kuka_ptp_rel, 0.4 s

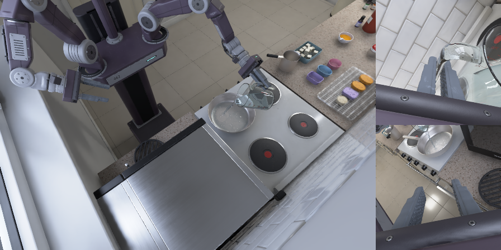R joints 50 7 128 48 80 61, 326 -204 360, 36 72 -59, 75 -60 -28, 45. L joints 33 58 92 135 52 -49, 665 404 248, 97 -4 -25, -24 -32 -92, 10. Torso joints 833. Camera 951 -211 998, -41 25 -88, 60 80 -6

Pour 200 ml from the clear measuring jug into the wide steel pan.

L: PTP_REL {A1 0.05, A2 0.23, A3 0.13, A4 0.31, A5 0.61, A6 -0.50}
L: GRIP(0.0)
